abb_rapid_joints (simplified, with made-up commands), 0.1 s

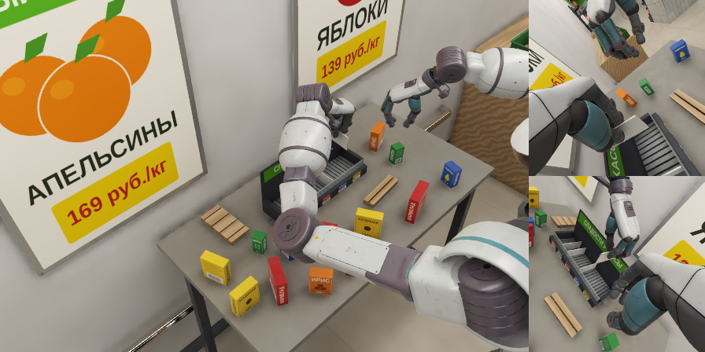R joints 69 74 -52 118 75 -62 14, 620 -332 263, 0 0 -100, 88 47 0, 24, tips 21 36 153, 34 80 155, 9 80 154. L joints 79 10 -58 75 77 -70 -40, 759 -191 222, 14 -7 -99, 1 100 -7, 0, tips 21 -48 153, 33 -65 155, 10 -67 154. Torso joints 539. Base. Camera -105 829 1338, 55 -44 -70, -66 -75 -5
T_ROB_R: MoveAbsJ [68.6,73.7,-51.9,118.1,75.4,-62.1,14.1], v10, fine, tool0;
T_ROB_R: g_MoveTo 24.1;
T_ROB_R: Set_thumb [21.4,35.6,153.2];
T_ROB_R: Set_index [33.7,80.4,154.6];
T_ROB_R: Set_middle [8.9,79.8,154.3];
T_ROB_L: MoveAbsJ [79.0,10.2,-58.2,75.4,77.4,-70.1,-40.1], v10, fine, tool0;
T_ROB_L: g_MoveTo 0.0;
T_ROB_L: Set_thumb [21.4,-48.2,152.6];
T_ROB_L: Set_index [33.5,-64.7,154.7];
T_ROB_L: Set_middle [9.5,-66.5,153.8];
Set_torso [539.0];
Set_base [0.0,0.0,0.0];

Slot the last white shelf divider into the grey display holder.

T_ROB_R: MoveAbsJ [68.6,73.8,-51.9,118.1,75.5,-62.0,14.0], v10, fine, tool0;
T_ROB_R: g_MoveTo 24.5;
T_ROB_R: Set_thumb [21.5,34.9,153.6];
T_ROB_R: Set_index [33.7,80.3,154.6];
T_ROB_R: Set_middle [8.4,79.3,153.9];
T_ROB_L: MoveAbsJ [75.1,10.2,-59.5,73.9,75.8,-66.1,-42.9], v400, fine, tool0;
T_ROB_L: Set_thumb [25.4,-74.0,142.6];
T_ROB_L: Set_index [29.9,-50.9,148.8];
T_ROB_L: Set_middle [8.2,-56.2,149.3];
